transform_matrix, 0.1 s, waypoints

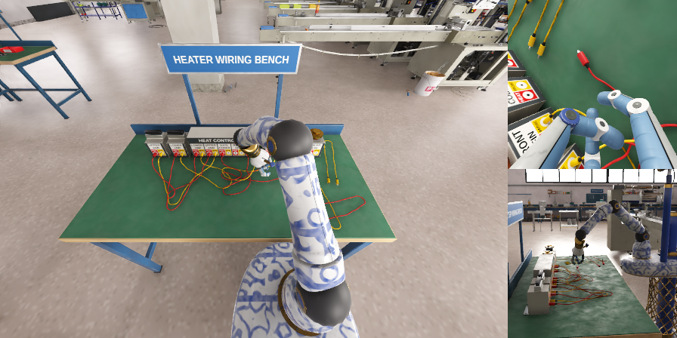R 573 76 74, 11 -47 -87, -20 85 -49, 26, tips 0 28 102, 15 9 146, -15 9 147. Base. Head 0 49. Camera 18 151 711, 66 0 -75, 0 -100 0
matrix: -0.974 -0.198 0.107 0.573 -0.226 0.852 -0.473 0.076 0.002 -0.485 -0.874 0.074; gripper: 0.026; thumb: 0.000 0.028 0.102; index: 0.015 0.009 0.146; middle: -0.015 0.009 0.147
base: 0.000 0.000 0.000
head: 0.000 0.851

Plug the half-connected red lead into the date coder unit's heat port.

matrix: -0.995 -0.087 0.043 0.562 -0.097 0.875 -0.475 0.030 0.004 -0.477 -0.879 0.052; gripper: 0.025; thumb: 0.000 0.029 0.102; middle: -0.015 0.009 0.146
head: 0.010 0.854
